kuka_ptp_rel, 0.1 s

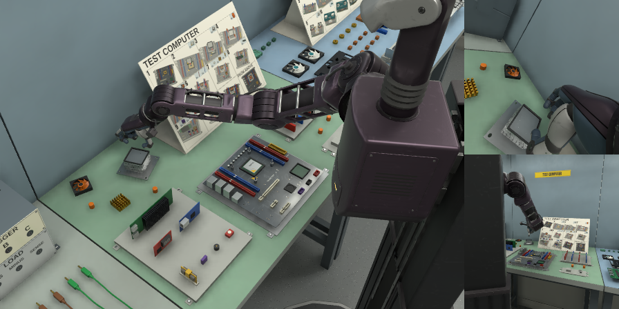R joints 37 27 -19 66 23 -62 17, 620 -292 76, 1 0 -100, 98 -17 1, 26, tips 14 13 91, 13 66 92, 5 37 62, -8 34 55, -18 33 50. Torso joints 796. Base. Camera 249 641 1043, 8 -69 -72, -99 -11 0

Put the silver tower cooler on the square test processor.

PTP_REL {A1 -0.06, A2 0.02, A3 0.01, A4 0.16, A5 -0.03, A6 -0.07, A7 0.06}
GRIP(26.4)
